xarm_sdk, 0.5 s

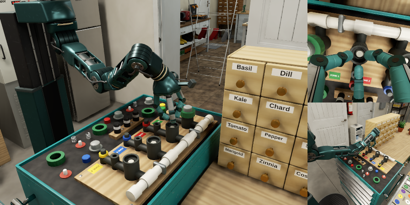R 645 -218 94, 17 1 -99, -60 -79 -11, 25, tips 0 -21 152, 18 10 152, -18 11 152. Base. Camera 846 -947 504, -31 85 -42, 94 33 -4
arm.set_servo_cartesian([645.1, -218.3, 94.0, -173.6, -7.1, -38.2])
arm.set_gripper_position(146)
arm.move_thumb(0.0, -20.9, 151.8)
arm.move_index(18.0, 10.4, 152.0)
arm.move_middle(-18.4, 10.6, 151.7)
base.move(0.0, 0.0, 0.0)

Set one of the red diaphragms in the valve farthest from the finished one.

arm.set_servo_cartesian([644.6, -218.3, 139.9, -173.6, -7.1, -38.2])
arm.set_gripper_position(163)
arm.move_thumb(0.0, -22.9, 152.8)
arm.move_index(19.7, 11.2, 152.0)
arm.move_middle(-19.4, 11.6, 152.7)
